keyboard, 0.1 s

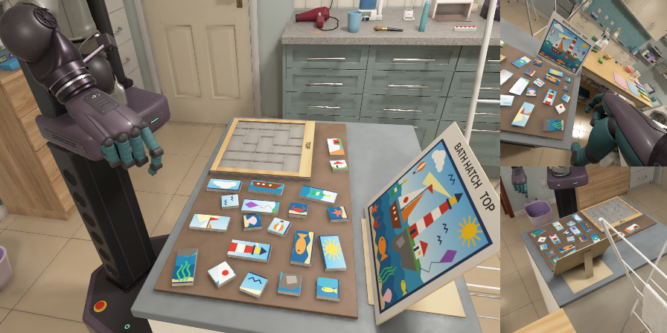R -209 326 470, -1 100 0, 89 1 -46, 40, tips 15 9 117, 15 85 117, 6 43 74, -10 40 66, -22 39 60. Camera 579, -3 58 81, 100 5 0

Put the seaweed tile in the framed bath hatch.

> d7 f23 s3 q3 x1 thumb 0 -1 -2 index 0 1 -3
